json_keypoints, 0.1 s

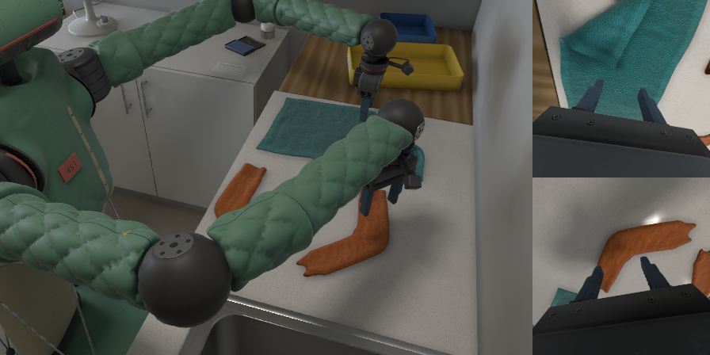R 853 -72 116, -1 0 -100, -81 -59 1, 66. L 843 304 103, 0 0 -100, -26 -97 0, 62. Base. Camera 684 -832 840, -7 74 -66, 99 11 2
{"right": {"points": [853.9, -71.9, 236.2, 887.3, -47.1, 115.7, 818.0, -97.9, 116.7]}, "left": {"points": [843.1, 304.9, 222.6, 832.7, 265.0, 102.8, 854.0, 343.8, 102.5]}, "base": [0.0, 0.0, 0.000]}

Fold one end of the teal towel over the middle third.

{"right": {"points": [881.0, -21.6, 229.5, 916.5, -4.3, 109.4, 844.8, -39.7, 109.7]}, "left": {"points": [853.3, 309.2, 216.6, 841.4, 274.1, 96.5, 865.2, 344.8, 96.7]}, "base": [0.1, 0.0, 0.000]}
